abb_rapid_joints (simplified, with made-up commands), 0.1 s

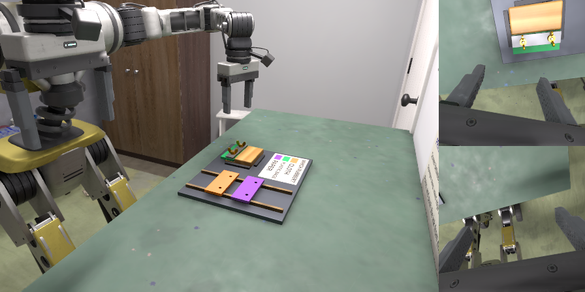R joints 114 57 -93 122 -70 97 -114, 346 -207 244, 0 0 -100, 0 -100 0, 110. L joints 101 73 -100 123 -87 88 -148, 355 294 138, 0 0 -100, -32 -95 0, 70. Torso joints 375. Base. Camera 723 -470 397, -44 80 -41, 87 49 0
T_ROB_R: MoveAbsJ [114.4,56.7,-93.5,122.0,-69.5,97.2,-113.8], v10, fine, tool0;
T_ROB_R: g_MoveTo 110.0;
T_ROB_L: MoveAbsJ [101.0,73.2,-100.1,123.3,-87.3,88.4,-148.5], v10, fine, tool0;
T_ROB_L: g_MoveTo 70.0;
Set_torso [375.2];
Set_base [0.0,0.0,0.0];

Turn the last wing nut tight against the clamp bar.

T_ROB_L: MoveAbsJ [101.2,75.1,-99.9,124.4,-87.2,89.1,-149.3], v100, fine, tool0;
